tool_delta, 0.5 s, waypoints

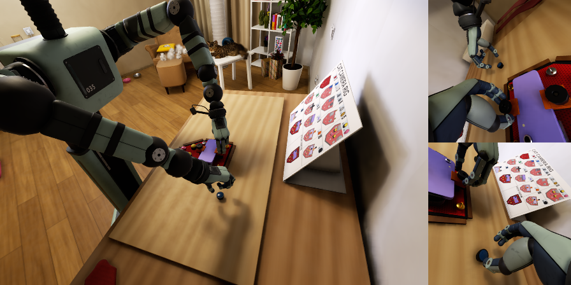R -42 524 376, 0 100 1, 93 0 36, 35, tips 13 16 105, 20 63 105, 5 63 105, -8 34 55. L -37 520 554, -1 100 1, -21 -1 98, 29, tips 12 -19 104, 21 -61 106, 5 -60 105, -8 -35 48. Base. Camera 590, -8 66 75, 99 11 0

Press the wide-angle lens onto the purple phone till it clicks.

R499500500500500500499t500500500i500500500r500500500 L500499501501500375492t501496500i499506500m500505500r500501508 B500500500
